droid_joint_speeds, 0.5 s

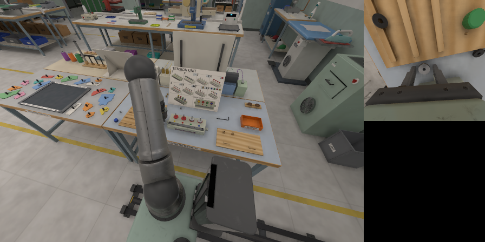R joints 62 43 -5 107 7 30 -66, 239 -457 13, 0 0 -100, -12 -99 0, 44. Torso joints 509. Base. Camera -48 75 736, 16 -62 -77, -97 -25 0

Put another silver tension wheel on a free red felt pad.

[0.00, 0.00, 0.00, 0.00, 0.00, 0.00, 0.00, 0.71, 0.000, 0.000, 0.000, 0.000]
